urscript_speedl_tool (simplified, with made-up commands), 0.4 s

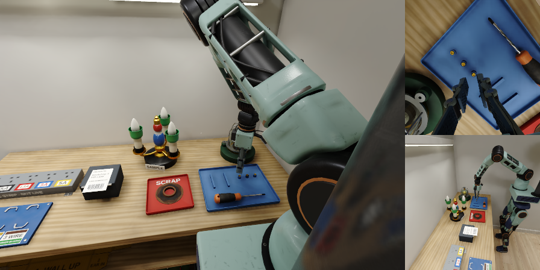R 169 516 616, 0 100 1, -33 1 -95, 22. Base. Camera 580, 1 51 86, 100 -2 0

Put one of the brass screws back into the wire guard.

speedl(in_tool([0.002, 0.005, 0.037, 0.00, 0.00, 0.08]), a=5)
rq_move(215)
set_base([0.000, 0.000, 0.000])
